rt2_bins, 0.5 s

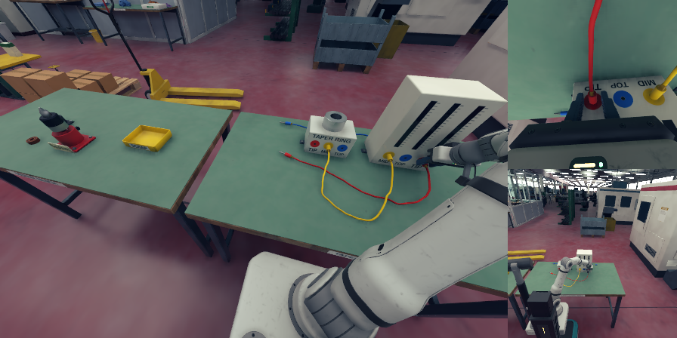R 580 -345 843, 53 0 -85, -1 100 -1, 32. Base. Camera -1 170 1308, 63 17 -76, 26 -97 0

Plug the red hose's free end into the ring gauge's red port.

0 110 135 153 128 128 134 181 128 128 128
